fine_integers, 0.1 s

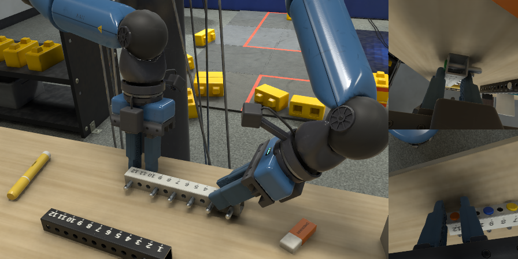R 330 -127 18, 13 -12 -98, 67 74 0, 23. L 456 -27 30, -49 -56 -67, 75 -66 0, 25. Camera 895 -204 427, -82 25 -52, 31 95 -3
33008,-12734,1844,10689,27768,-999,2251,45600,-2722,2997,23632,10732,-10571,2493

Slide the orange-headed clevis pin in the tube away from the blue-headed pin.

32882,-12651,1876,10692,27755,-1012,2252,45568,-2700,3004,23639,10714,-10591,13
